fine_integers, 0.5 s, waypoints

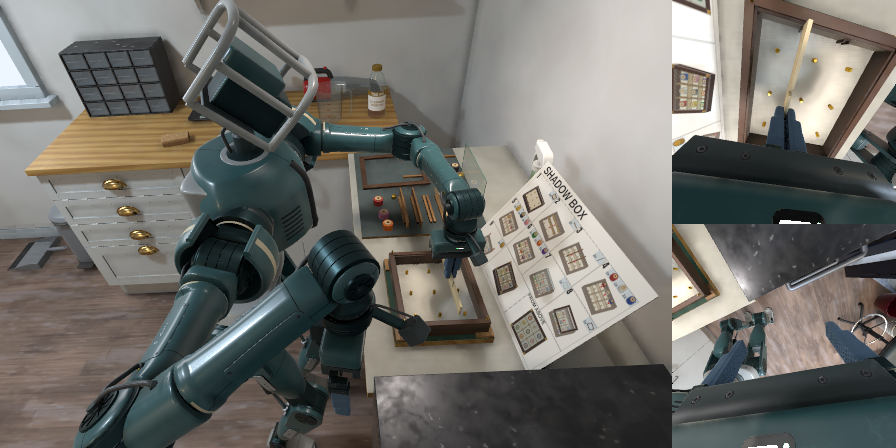R 299 -380 310, 0 1 -100, 0 -100 -1, 110. L 480 -1 104, 0 0 -100, -98 -20 0, 3. Base. Camera 355 -660 834, -16 73 -67, 98 17 -5
29868,-38004,31006,-31362,-36,-14,11000,47992,-132,10405,-24266,19911,42,277,0,0,0

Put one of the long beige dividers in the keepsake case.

29856,-38001,31010,-31356,-35,-17,11000,47921,-43,10142,-24203,19863,-31,29,-24,9,0
